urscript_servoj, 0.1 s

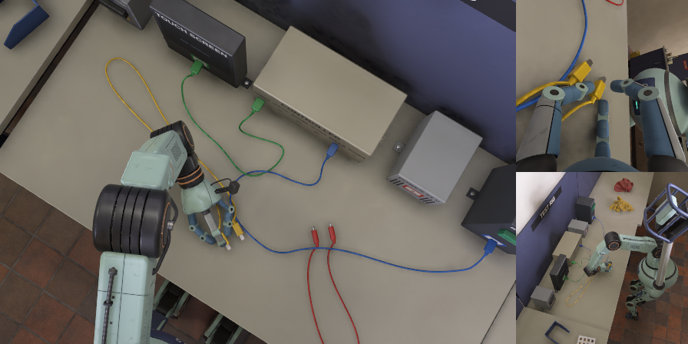R joints -26 59 92 150 -84 50, 330 49 20, -48 -75 -46, -85 27 45, 29, tips 0 -21 146, 20 12 147, -19 13 146. Torso joints 290. Base. Camera 391 -10 1184, 10 6 -99, 54 -84 0
servoj([-0.4515, 1.0295, 1.5997, 2.6256, -1.4637, 0.8749])
rq_move(203)
set_thumb([0.000, -0.021, 0.146])
set_index([0.020, 0.012, 0.147])
set_middle([-0.019, 0.013, 0.146])
set_torso([0.290])
set_base([0.000, 0.000, 0.0000])

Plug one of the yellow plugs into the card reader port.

servoj([-0.4501, 1.0324, 1.6011, 2.6250, -1.4572, 0.8765])
set_thumb([0.000, -0.021, 0.147])
set_index([0.018, 0.011, 0.146])
set_middle([-0.019, 0.011, 0.147])
set_base([0.000, 0.000, -0.0001])
